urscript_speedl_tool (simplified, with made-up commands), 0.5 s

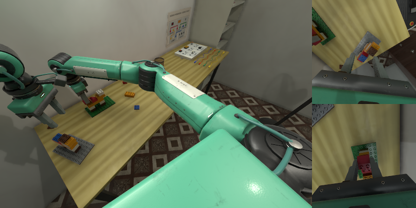R -384 448 446, 0 100 1, -73 0 68, 31. L -350 335 242, 1 100 -1, 8 -1 -100, 48. Base. Camera 548, 0 73 68, 100 0 0

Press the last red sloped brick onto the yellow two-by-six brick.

right: speedl(in_tool([-0.002, 0.000, 0.002, 0.00, 0.00, 0.00]), a=5)
right: rq_move(255)
left: speedl(in_tool([0.001, -0.001, 0.000, 0.00, 0.00, 0.00]), a=5)
left: rq_move(145)
set_base([0.000, 0.000, 0.000])
